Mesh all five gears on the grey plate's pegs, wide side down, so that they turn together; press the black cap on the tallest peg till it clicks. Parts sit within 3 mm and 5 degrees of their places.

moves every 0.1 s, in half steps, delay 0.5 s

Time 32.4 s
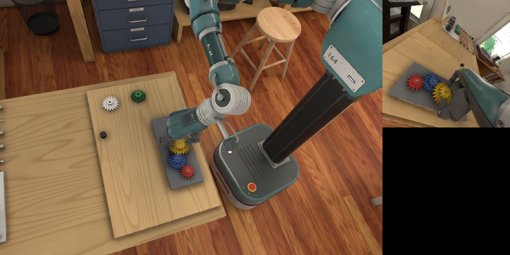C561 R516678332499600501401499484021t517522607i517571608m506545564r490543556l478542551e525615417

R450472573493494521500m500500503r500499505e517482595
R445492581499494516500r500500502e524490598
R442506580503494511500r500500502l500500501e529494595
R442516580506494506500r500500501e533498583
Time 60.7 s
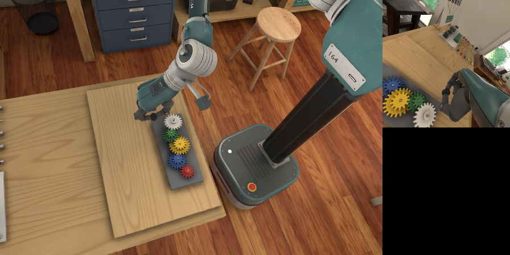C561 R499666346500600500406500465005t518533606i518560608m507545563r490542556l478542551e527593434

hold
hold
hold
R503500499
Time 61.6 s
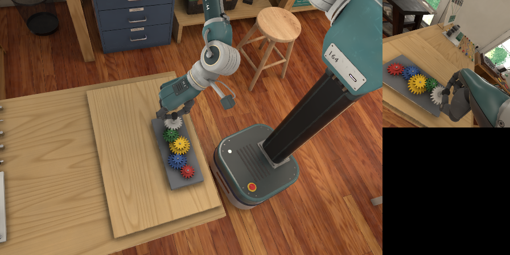C561 R511668348500600500406500465005t518533606i518560608m507545563r490542556l478542551e528593435

R503508499
hold
hold
hold
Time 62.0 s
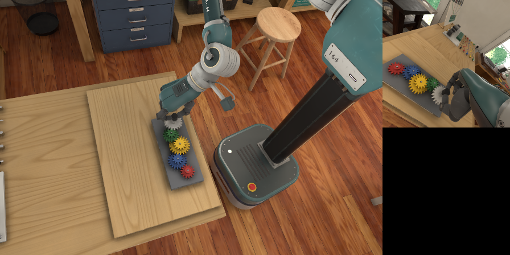C561 R511669348500600500406500465005t518533606i518560608m507545563r490542556l478542551e527594435

R504500499
R504504499
R504508499
R504512499
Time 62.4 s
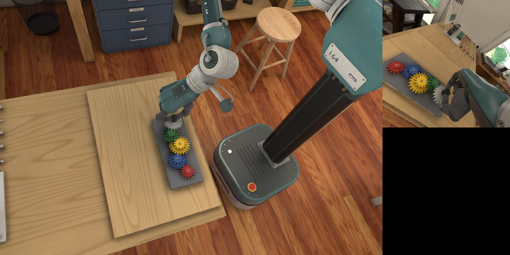C561 R511671348500600500406500465005t518533606i518560608m507545563r490542556l478542551e527595435

R504512499
R504512499
R504514499
hold
hold
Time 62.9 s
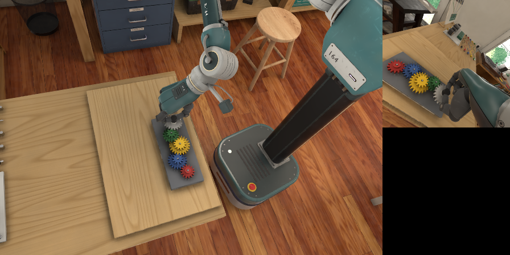C561 R511672348500600500406500465005t518533606i518560608m507545563r490542556l478542551e527596435

R504506499t500506498i501492497r500501500
R504502499t500502499i500497499
Rt500499500i500501500r500499500
R504500499t500498500r500499500
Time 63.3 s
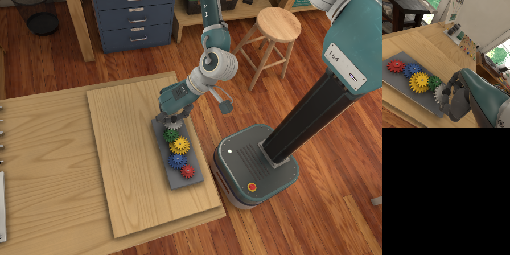C561 R511673348499600500406499465005t518533606i518560607m507545563r490542556l478542551e527597434

R503494499t500497501i500502500
R502486501t500499500i499500500
R506474502496500507500t500497500i500503500e504486514
R509460505492500512500t499492500i499509500m500499504r500499504l500500503e506484521
R516444509490500514500t498489501i498513500m500498507l500499503e509482530
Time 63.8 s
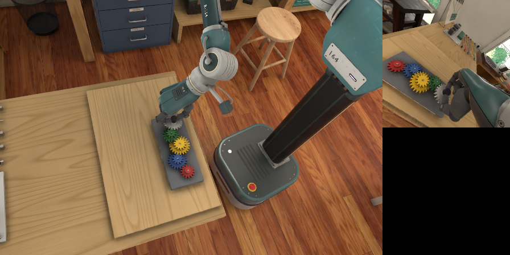C561 R511673348500600500406500465006t517532606i518561607m507545563r490542556l478542551e527597434

R522436515490500514500t498490501m500498508r500499507l501498505e512478535
R530434518492500512500t499495500m500500506l500499503
R533438521492500512500i500502500r500500504
R531446520492500512500t501500499m499500502l500500502
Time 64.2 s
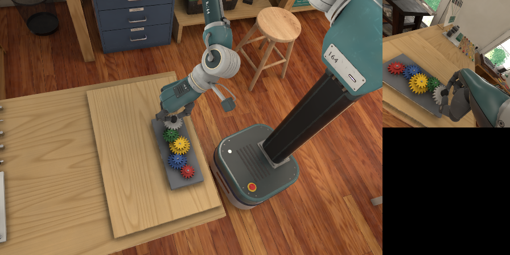C561 R512669348497600498406496465011t517529606i518564607m507545563r490541556l478542551e527595435

R526456517492500512500r500500502
R518466510492500512500m500500501
R513476506492500512500l500500502
R508486502
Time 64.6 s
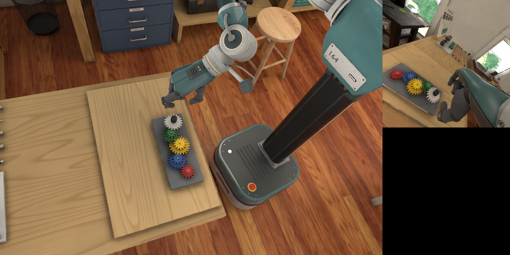C561 R516655351487599491407485466027t515518607i516576607m507544572r490540564l478540556e530591442

hold
R503500499500500500500l501499501
hold
hold
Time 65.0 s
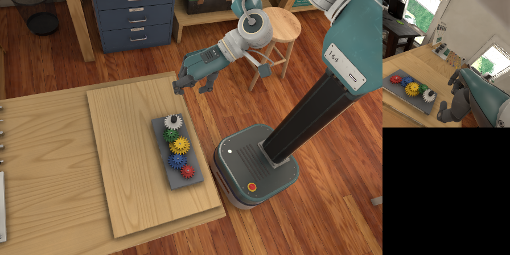C561 R520646354478596485409474467027t517518606i516576607m506543574r490540566l478540558e532589448

hold
hold
hold
hold
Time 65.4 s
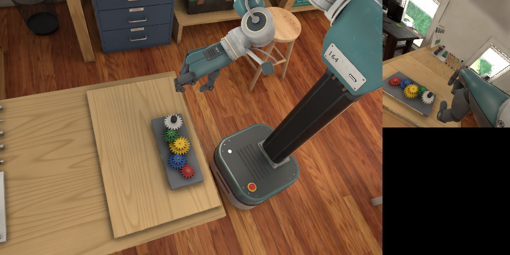C561 R520645354476596483410472468027t517518606i516576607m506544574r490540566l479539560e532589449

hold
hold
hold
hold
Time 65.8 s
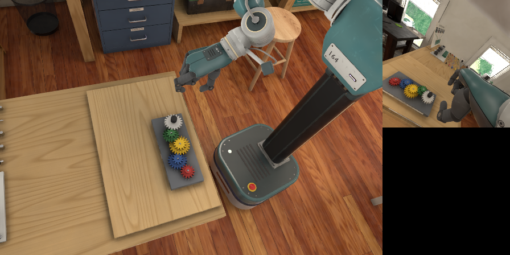C561 R520645354476596483410472468027t517518606i516576607m506544574r490540566l479539560e532589449

hold
hold
hold
hold
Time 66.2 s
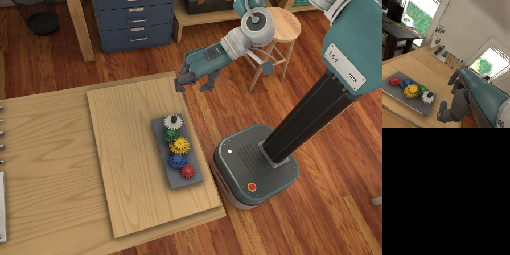C561 R520645354476596483410472468027t517518606i516576607m506544574r490540566l479539560e532589449

done
